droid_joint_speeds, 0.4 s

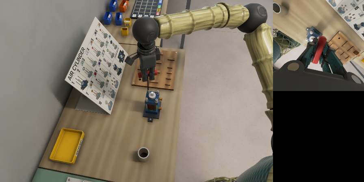R joints 125 45 82 101 -62 -102 -163, 675 -189 248, -1 0 -100, 64 -76 0, 16. Torso joints 453. Base. Camera 403 276 921, 33 -46 -83, -86 -51 -7

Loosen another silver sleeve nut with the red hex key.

[0.13, -0.02, -0.15, -0.03, 0.08, 0.05, 1.18, 1.00, 0.000, 0.000, 0.000, 0.000]
